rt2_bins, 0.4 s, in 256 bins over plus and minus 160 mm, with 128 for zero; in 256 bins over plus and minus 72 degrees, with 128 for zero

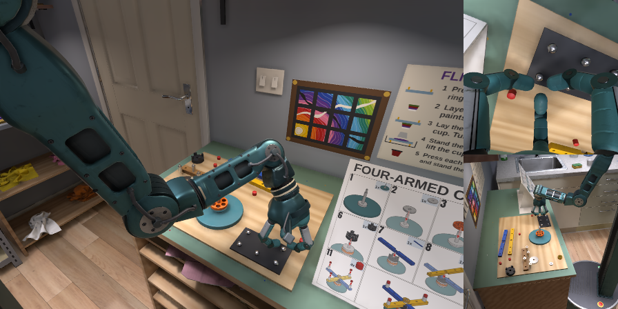R 467 -96 41, 0 0 -100, -21 98 0, 20, tips 0 -18 136, 16 9 136, -16 9 137. Base. Camera 115 -361 547, 51 70 -50, 80 -59 -1

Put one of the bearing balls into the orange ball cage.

0 129 127 125 128 128 128 221 128 128 128 128 128 128 128 128 128 128 128 128
